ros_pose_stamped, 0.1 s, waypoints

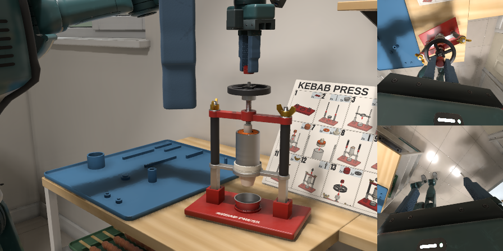R 378 -325 383, 0 0 -100, 0 -100 0, 110. L 526 216 335, 0 0 -100, 38 -93 0, 21. Base. Camera 376 -652 425, 3 97 -24, 100 -3 -2
right_pose: {position: {x: 0.3778, y: -0.3251, z: 0.3828}, orientation: {x: 1.000, y: -0.001, z: 0.000, w: 0.000}}
right_gripper: {position: 0.1100}
left_pose: {position: {x: 0.5260, y: 0.2162, z: 0.3347}, orientation: {x: 0.982, y: 0.191, z: -0.002, w: 0.001}}
left_gripper: {position: 0.0210}
base: {forward: 0.0000, left: 0.0000, turn_left: 0.000}

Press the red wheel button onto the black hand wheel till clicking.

right_pose: {position: {x: 0.3776, y: -0.3251, z: 0.3829}, orientation: {x: 1.000, y: -0.001, z: 0.000, w: 0.000}}
left_pose: {position: {x: 0.5264, y: 0.2157, z: 0.3276}, orientation: {x: 0.982, y: 0.189, z: -0.001, w: -0.002}}
left_gripper: {position: 0.0106}
base: {forward: -0.0001, left: -0.0004, turn_left: 0.000}
